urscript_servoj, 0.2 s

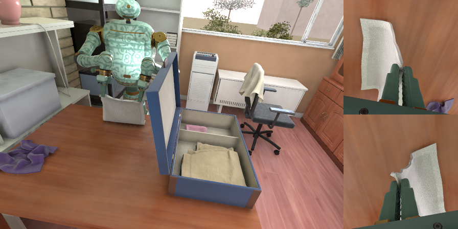R joints 71 6 -64 78 92 -129 18, 548 -26 199, 23 -8 -97, -97 4 -23, 4. L joints 54 29 -36 92 93 -123 -14, 560 203 199, 23 -17 -96, 97 -4 24, 7. Torso joints 360. Base. Camera 1521 429 709, -85 -2 -52, -8 99 9
servoj([1.2369, 0.1000, -1.1156, 1.3588, 1.5982, -2.2496, 0.3130]) # right
rq_move(246) # right
servoj([0.9397, 0.5003, -0.6222, 1.6089, 1.6309, -2.1543, -0.2493]) # left
rq_move(239) # left
set_torso([0.360])
set_base([0.000, 0.000, 0.0000])

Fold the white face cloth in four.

servoj([1.2163, 0.0677, -1.1011, 1.2451, 1.4770, -2.1364, 0.1770]) # right
rq_move(251) # right
servoj([0.9301, 0.4450, -0.6037, 1.5026, 1.5234, -2.0807, -0.3643]) # left
rq_move(237) # left
